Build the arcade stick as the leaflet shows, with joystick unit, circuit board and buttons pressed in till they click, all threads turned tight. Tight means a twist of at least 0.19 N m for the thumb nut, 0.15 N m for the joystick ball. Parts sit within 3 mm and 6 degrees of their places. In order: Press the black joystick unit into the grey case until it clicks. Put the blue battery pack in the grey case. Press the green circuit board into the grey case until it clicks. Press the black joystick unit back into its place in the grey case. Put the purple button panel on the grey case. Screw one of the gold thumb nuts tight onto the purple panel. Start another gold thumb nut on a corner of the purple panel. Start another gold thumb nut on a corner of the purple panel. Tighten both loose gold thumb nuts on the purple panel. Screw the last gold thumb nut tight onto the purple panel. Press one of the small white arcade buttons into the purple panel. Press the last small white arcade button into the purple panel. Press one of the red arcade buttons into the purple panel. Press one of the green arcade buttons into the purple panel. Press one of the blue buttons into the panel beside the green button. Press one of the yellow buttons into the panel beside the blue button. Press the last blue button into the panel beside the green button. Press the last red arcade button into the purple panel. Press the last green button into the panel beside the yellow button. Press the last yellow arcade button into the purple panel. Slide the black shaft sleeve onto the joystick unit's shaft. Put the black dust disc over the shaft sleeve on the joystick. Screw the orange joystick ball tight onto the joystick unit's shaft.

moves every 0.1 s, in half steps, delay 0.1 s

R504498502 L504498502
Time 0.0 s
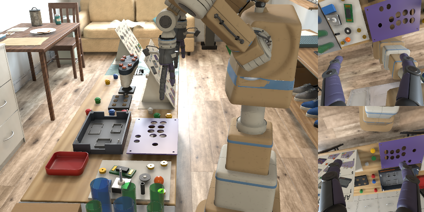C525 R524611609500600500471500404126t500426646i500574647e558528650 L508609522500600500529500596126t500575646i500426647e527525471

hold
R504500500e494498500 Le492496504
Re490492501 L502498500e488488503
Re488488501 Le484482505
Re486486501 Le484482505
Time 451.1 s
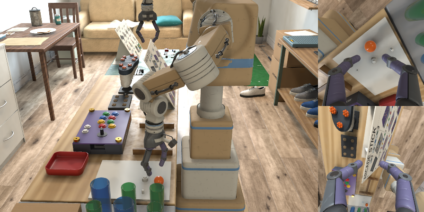C525 R488603671500600500600500508038t500473646i500527647e523521711 L497667484500600500439500421049t500533646i500468647e526566450

hold
hold
hold
L502498500
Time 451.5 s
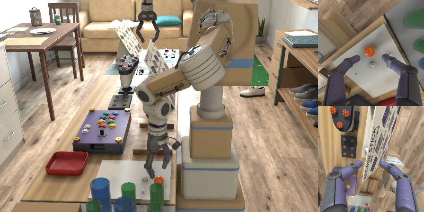C525 R488603671500600500600500508038t500473646i500527647e523521711 L498667482500600500440500420049t500533646i500468647e528566450

hold
L504508502
L504526504
L504540506
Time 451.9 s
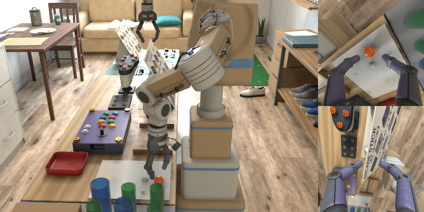C525 R488603671500600500600500509038t500473646i500527647e523521711 L498669482500600500440500420049t500533646i500468647e528566450

L504544508
L506536506
L504524504
L504510502
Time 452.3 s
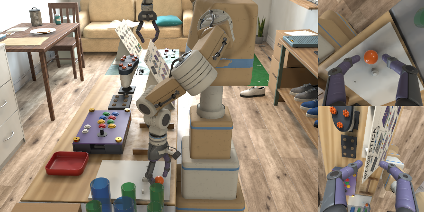C525 R488603671500600500600500509038t500473646i500527647e523521711 L499678483501600499440500420049t500533646i500468647e523570451

hold
L502498502
hold
hold
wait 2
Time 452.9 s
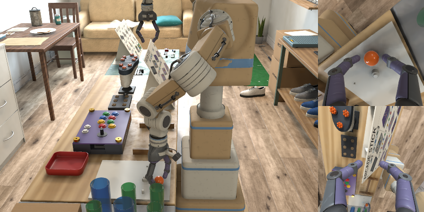C525 R488603671500600500600500508038t500473646i500527647e523521711 L499679483500600500440500420049t500533646i500468647e523571452

L500496502
L500496504
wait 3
Lt500495500i500505500
hold
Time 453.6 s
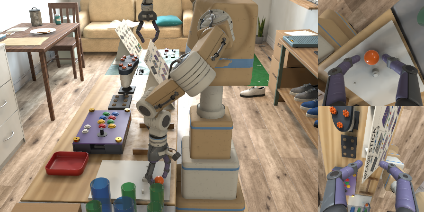C525 R488603671500600500600500509038t500473646i500527647e523521711 L499678484500600500440500420049t500533646i500468647e523571452

Li500505500
Lt500495500i500505500
Lt500495500i500505500
Li500505500
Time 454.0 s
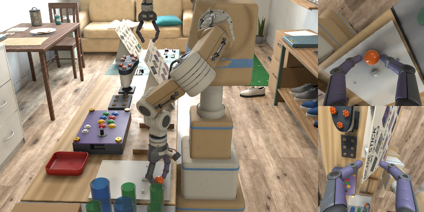C525 R488603671500600500600500509038t500473646i500527647e523521711 L499678484500600500440500420038t500527646i500473647e523571452

Lt500495500i500505500
Lt500499500i500502500
Lt500496499i500507498
Lt500492497i500514495
Lt500489496i500517494
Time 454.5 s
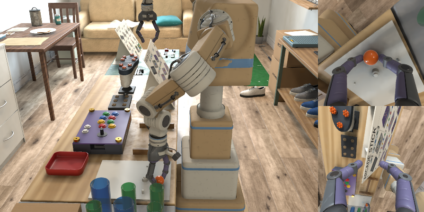C525 R488603671500600500600500508038t500473646i500527647e523521711 L499678484500600500440500420030t500524646i500477647e523571452

hold
L502496500t500489497i500516495
L502494500
L502486502
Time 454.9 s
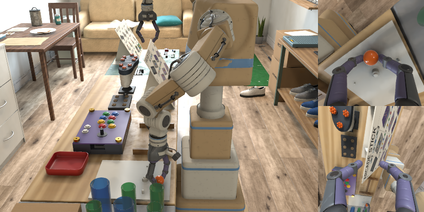C525 R488603671500600500600500508038t500473646i500527647e523521711 L499678484500600500440500420028t500523646i500478646e523571452

L502474502
L498464506502496500500
L489454515502492500500
L476454531500482500500
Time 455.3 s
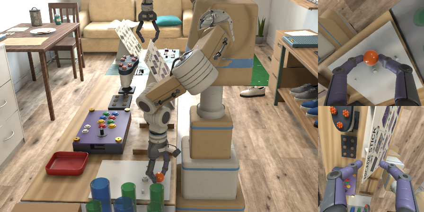C525 R488603671500600500600500508038t500473646i500527647e523521711 L498673485500600501441500419028t500523646i500478646e524568451

L457464552498472500500
L446474565500466498500e415498543
L442476571500462498500
L440476573500460500500
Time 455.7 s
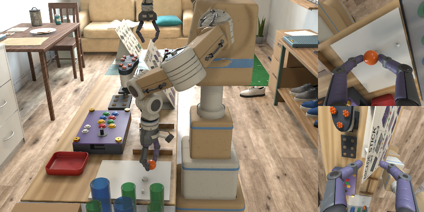C525 R487603671500600500600500508038t500473646i500527647e523521711 L489666495500600500459501409028t500523646i500478646e510568458

L440476575500460500500
L442476571500462500500
L442478571500462500500
L442478571500462502500
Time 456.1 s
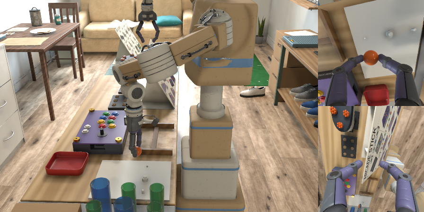C525 R488603672500600500600500509038t500473646i500527647e523521711 L476662510501600500486500401028t500523646i500478646e495568470

L442476573500462502500e442484573
L442476571500462500500e445478577
L440476571500460500500e453484577
L442478571500460502500e459486580
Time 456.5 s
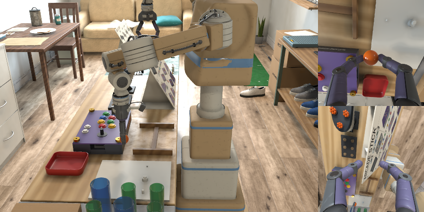C525 R488603672500600500600500509038t500473646i500527647e523521711 L463658525501600500514500401028t500523646i500478646e484564486

L442478571500462502500e463480586
L442478571500462502500e467476592
L444478569502462502500e475478589
L448482561502466502500
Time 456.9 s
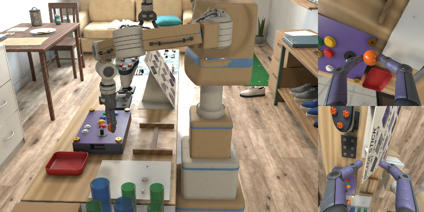C525 R488603672500600500600500509038t500473646i500527647e523521711 L451654539500600500539500408028t500523646i500478646e479561499

L453488555500470502500
L468502540500478502500
L483516523500486502500
L494520506
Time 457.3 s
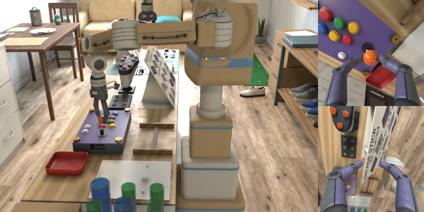C525 R488603672500600500600500509038t500473646i500527647e523521711 L441653551500600500559500419028t500523646i500478646e476562517

L500510498500498500500
hold
hold
L502498498502500502500
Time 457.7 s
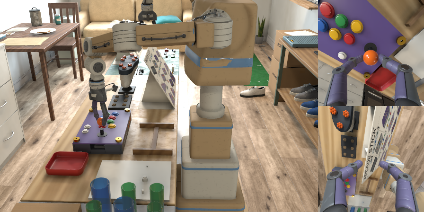C525 R488603672500600500600500509038t500473646i500527647e523521711 L440656551501600500560499420028t500523646i500478646e476563518

hold
hold
hold
hold
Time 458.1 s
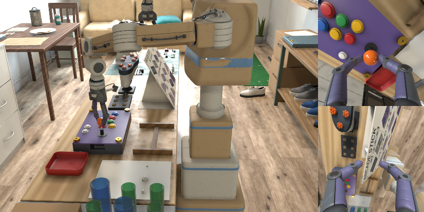C525 R488603672500600500600500508038t500473646i500527647e523521711 L440656552500600500560501420028t500523646i500478646e476563517

hold
L506496494
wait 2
L502498498
hold
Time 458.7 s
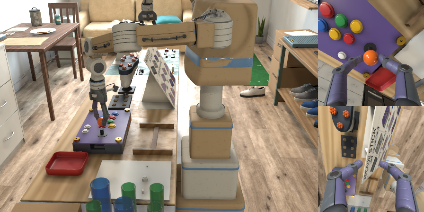C525 R488603672500600500600500509038t500473646i500527647e523521711 L441655551500600500560501420028t500523646i500478646e476563517

hold
L500504500
L498510500
L500510500
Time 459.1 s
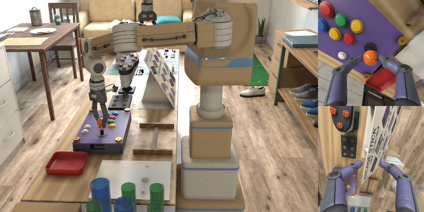C525 R488603672500600500600500508038t500473646i500527647e523521711 L440657551500600500560501420028t500523646i500478646e476563517

L502508500
L504506498
L504506498
L504504498500500500500
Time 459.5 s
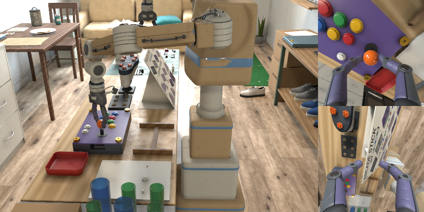C525 R488603672500600500600500509038t500473646i500527647e523521711 L440658551500600500560500420028t500523646i500478646e476565518

hold
hold
L502500498t500490497i500514496
L502502498500506500500t500492497i500512497
L502502500500542500500i500511497
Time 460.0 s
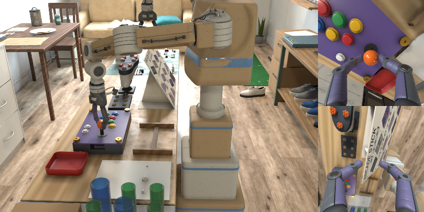C525 R488603672500600500600500509038t500473646i500527647e523521711 L440659551500600500559500419028t500523646i500478646e476565519

L502502500500582500500t500493498i500510498
L504502500500604500500t500493498i500509498
L504500500500610500500i500508498e499478514
L504500500500612500500
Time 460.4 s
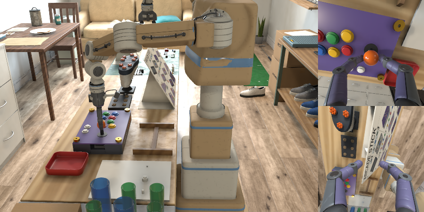C525 R488603672500600500600500509038t500473646i500527647e523521711 L440659552500600500497500400029t500523646i500478646e476562521

L504500500500610500500t500494498
L504500500500608500500i500507498e500504506
L506500500500610500500
L506502500500608500500e502504504
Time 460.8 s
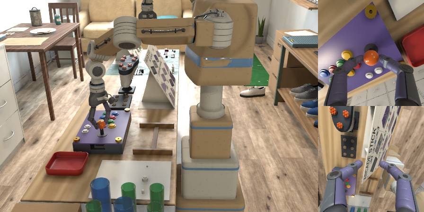C525 R488603672500600500600500509038t500473646i500527647e523521711 L440659552500600500427500432029t500524645i500478646e476560522

L506500500500608500500e498502506
L506500500500610500500e498506504
L506500500500608500500e498506504
L506500500500610500500
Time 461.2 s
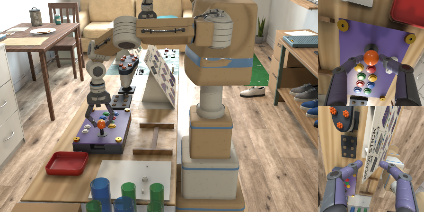C525 R488603672500600500600500509038t500473646i500527647e523521711 L440659552500600500400500492029t500524645i500478646e476560521

L506500498500610500500e498504502
L506500498500610500500e500508500
L506500498500608498500e500510504
L506500498500610498500e502508504
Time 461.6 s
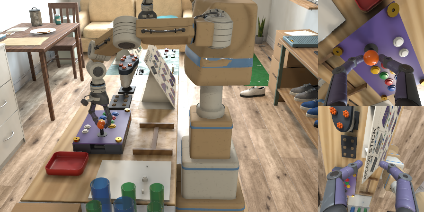C525 R488603672500600500600500509038t500473646i500527647e523521711 L441660552500600500424500565029t500524645i500478646e476560521

L506500498500610500500
L506500496500608500500e498504502
L506500496500610500500
L506500496500608500500e500506500
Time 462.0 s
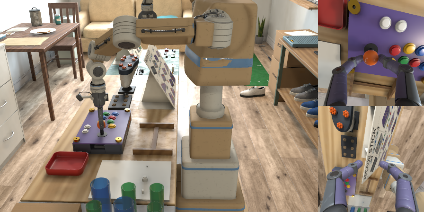C525 R488603672500600500600500508038t500473646i500527647e523521711 L441660552500600500501500600029t500523645i500477646e476559521

L504500496500610500500
L504500496500608498500
L504500496500602498500
L504500496500568500500
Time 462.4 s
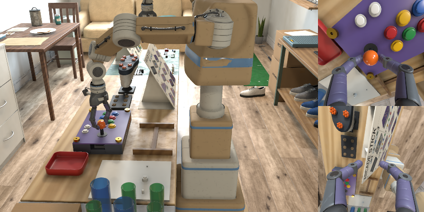C525 R488603672500600500600500508038t500473646i500527647e523521711 L441660551500600500570500572029t500522645i500477646e476557522

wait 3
Lt500498500i500504500
Lt500499500i500501500
Lt500502500i500498500
Lt500504500i500496500
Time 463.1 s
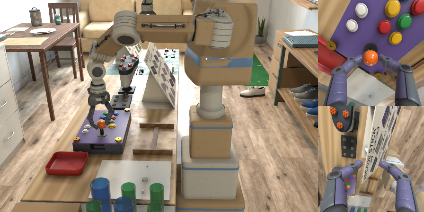C525 R488603672500600500600500509038t500473646i500527647e523521711 L441660551500600500578500563030t500523645i500476647e476556522

Lt500504500
hold
Lt500502500i500498500
Lt500502501
L502494498t500502501
L500488500
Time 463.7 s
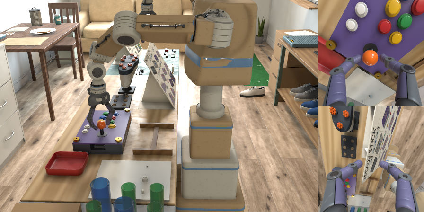C525 R488603672500600500600500509038t500473646i500527647e523521711 L441660551500600500578500563040t500528645i500472647e476556522

L500488500500476500500t500501500
L500492500500432500500
L502496498500398500500
L502498496502388500500
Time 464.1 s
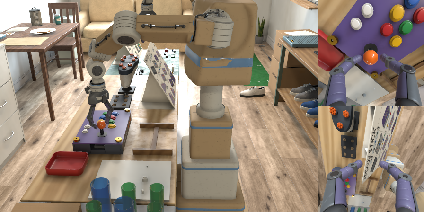C525 R488603672500600500600500508038t500473646i500527647e523521711 L440659552500600500562500578042t500529646i500471647e476557522

L504498496500388500500
L504498498500386500500
L504498500500386500500
L504498498500384500500
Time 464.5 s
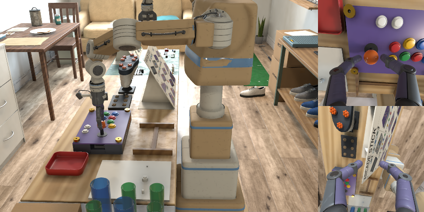C525 R488603672500600500600500509038t500473646i500527647e523521711 L440659552500600500475500597042t500529646i500471647e476563519

L502498496500386500500
L502498496500386500500
L504498498500386500500e500510506
L504496498500386500500
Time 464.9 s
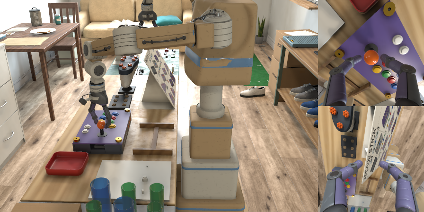C525 R488603672500600500600500509038t500473646i500527647e523521711 L440659552500600500417500555042t500529646i500471647e476566518

L504496500500384500500e500500508
L504498498500388500500e500496508
L502498498500388500500
L504498498500386500500e500504506
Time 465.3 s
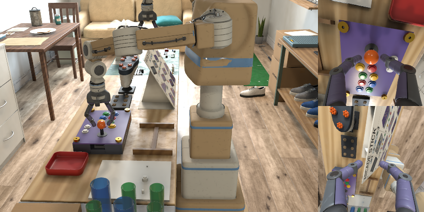C525 R488603672500600500600500509038t500473646i500527647e523521711 L440658552500600500406500467042t500529646i500471647e476567518

L504498496500384500500e498498508
L502496498500384500500e502500506
L502496498500384500500e502504506
L504498498500386500500e500502508
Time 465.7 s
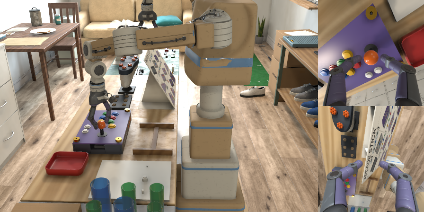C525 R488603672500600500600500509038t500473646i500527647e523521711 L440658552500600500452500412042t500529646i500471647e476567518

L504498498500386500500e502496506
L504498498500384500500e502498506
L504498498500384500500e502504504
L502496498500384500500e502502504
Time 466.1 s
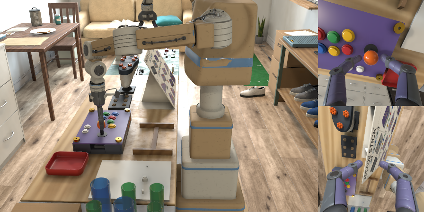C525 R488603672500600500600500509038t500473646i500527647e523521711 L440659552500600500531500405042t500529646i500471647e476566519

L502498496500384502500e500502504
L504496498500386502500e502500502
L504496498502386500500e500502502
L504498498502384500500
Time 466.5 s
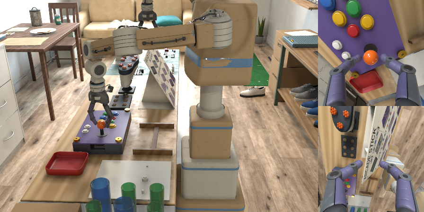C525 R488603672500600500600500509038t500473646i500527647e523521711 L440658552500600499591500459042t500529646i500471647e476566519

L502498496500412500500
L504498496500454500500
hold
hold
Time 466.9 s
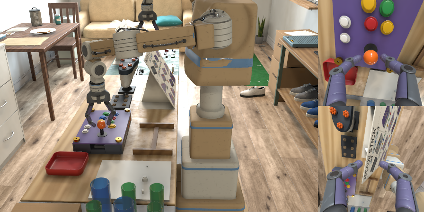C525 R488603672500600500600500509038t500473646i500527647e523521711 L440658552500600500598500520042t500529646i500471647e477569518

L502498498
hold
hold
Lt500495500i500505500
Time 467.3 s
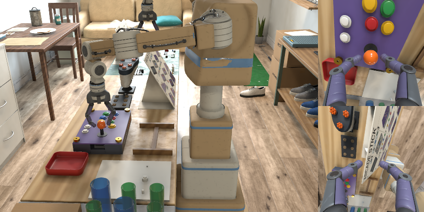C525 R488603672500600500600500508038t500473646i500527647e523521711 L440659552500600500598500520042t500529646i500471647e477569518

hold
Lt500495500i500505500
Lt500495500i500505500
Lt500495500i500502500
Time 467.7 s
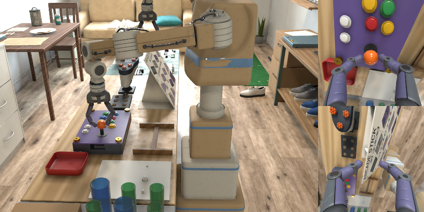C525 R488603672500600500600500509038t500473646i500527647e523521711 L440659552500600500598500520032t500524646i500475647e477569518

Lt500499499i500502499
Lt500497499i500508498
Lt500495498i500510497
L504498498500522500500
L504496498500564500500t500494498
L504496498500596500500e500482508
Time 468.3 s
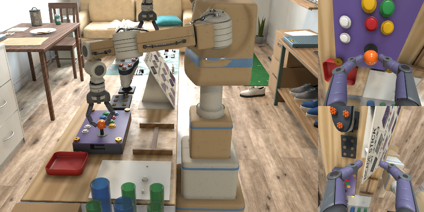C525 R488603672500600500600500508038t500473646i500527647e523521711 L440659552500600500599500515029t500523646i500477647e477568518

L504496498500606500500
L504498498500608500500t500495499
L504498498500608500500e499476512
L504496498500606500500
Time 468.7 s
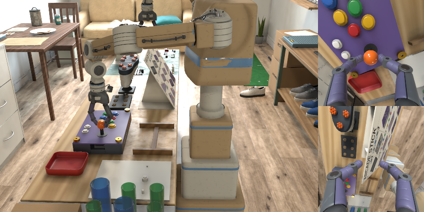C525 R488603672500600500600500509038t500473646i500527647e523521711 L440659552500600500578500437029t500523646i500477647e476563519

L504496498500606500500
L502498498500608500500
L504498498500606500500
L504496498500606500500e498498506
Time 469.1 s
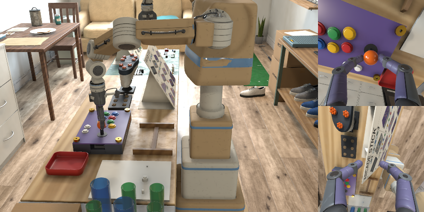C525 R488603672500600500600500509038t500473646i500527647e523521711 L440659552500600500512500401029t500523646i500477646e476559521

L504498498500608500500
L502498498500608500500e500502506
L502498498500610500500e500504506
L502498498500610500500e498508504
